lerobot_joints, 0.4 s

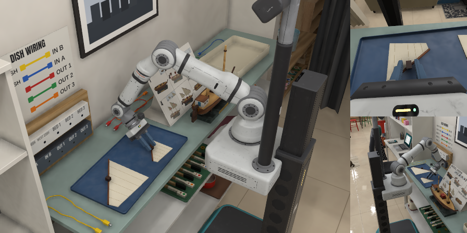R joints -19 60 90 11 74 8, 455 175 27, -70 -4 -71, -6 100 0, 29. Torso joints 547. Base. Camera -425 1306 1224, 45 -68 -58, -83 -55 0
{"j1.pos": -18.6, "j2.pos": 59.5, "j3.pos": 90.4, "j4.pos": 10.9, "j5.pos": 74.3, "j6.pos": 7.7, "grip.pos": 26, "t1.pos": 546.6, "forward.pos": 0.0, "left.pos": 0.0, "turn_left.pos": 0.0}

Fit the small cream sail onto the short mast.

{"j1.pos": -18.6, "j2.pos": 59.5, "j3.pos": 90.4, "j4.pos": 10.9, "j5.pos": 74.3, "j6.pos": 7.7, "grip.pos": 0, "t1.pos": 546.6, "forward.pos": 0.0, "left.pos": 0.0, "turn_left.pos": 0.0}
